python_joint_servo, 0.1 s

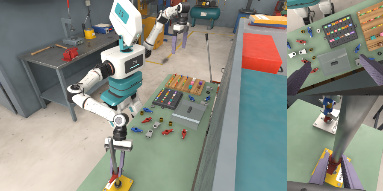R joints 102 67 -112 82 -120 73 84, 553 -599 137, 29 -51 -81, -87 -49 0, 31. L joints 161 18 -135 70 -27 107 -147, 403 178 500, 0 0 -100, 0 100 0, 128. Torso joints 313. Base. Camera 944 -860 917, -52 63 -58, 77 64 0
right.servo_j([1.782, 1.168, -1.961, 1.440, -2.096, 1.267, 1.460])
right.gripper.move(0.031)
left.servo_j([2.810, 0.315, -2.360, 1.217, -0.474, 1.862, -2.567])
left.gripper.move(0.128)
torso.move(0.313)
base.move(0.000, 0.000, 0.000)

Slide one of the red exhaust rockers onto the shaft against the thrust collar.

right.servo_j([1.705, 1.147, -2.002, 1.418, -2.124, 1.174, 1.529])
right.gripper.move(0.000)
left.servo_j([2.810, 0.315, -2.360, 1.216, -0.474, 1.864, -2.567])
